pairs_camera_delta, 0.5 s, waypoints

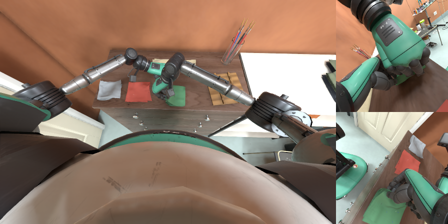R -15 -77 590, 31 37 87, -95 6 31, 1, tips 15 35 125, 22 51 126, 4 50 126, -12 47 122, -27 49 110. L -8 -159 623, 31 38 87, -95 6 31, 0, tips 15 -37 125, 21 -52 126, 3 -49 126, -13 -47 121, -27 -49 109. Base. Head 6 66. Camera 719, 0 -38 -93

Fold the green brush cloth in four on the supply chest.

R: position x=-21 y=+5 z=+17 rotation rx=+0.3 ry=-2.3 rz=+1.0 grip=-1 thumb thumb_x=+2 thumb_y=+13 thumb_z=-4 index index_x=-1 index_y=-5 index_z=-2 middle middle_x=+0 middle_y=-4 middle_z=-2 ring ring_x=+0 ring_y=+0 ring_z=+0 little little_x=+0 little_y=+0 little_z=+0 | L: position x=-21 y=+5 z=+17 rotation rx=+0.4 ry=-2.2 rz=+1.4 thumb thumb_x=+1 thumb_y=-14 thumb_z=-5 index index_x=-1 index_y=+7 index_z=-3 middle middle_x=+1 middle_y=+3 middle_z=-2 ring ring_x=+0 ring_y=+0 ring_z=+0 little little_x=+0 little_y=+0 little_z=+0 | base forward=+0 left=+0 turn_left=+0.0
